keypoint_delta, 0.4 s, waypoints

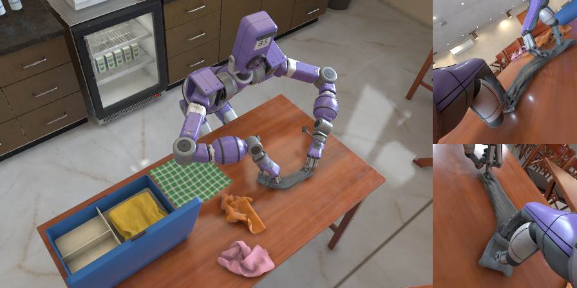R 285 1465 1032, -7 100 3, 94 8 -35, 31, tips 15 24 124, 21 70 125, 5 70 126, -13 70 121. L 472 1470 1086, -19 84 -50, 30 54 79, 0, tips 21 -44 80, 17 -47 124, 6 -43 74, -10 -40 66. Base. Camera 1486, 3 77 64, 100 -3 0

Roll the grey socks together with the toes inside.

R495502500501500499494500504t500500500i501499500m499499500r500499500 L501502499501500500501500500t500500500i500498501m500500501r500500500 B500500500
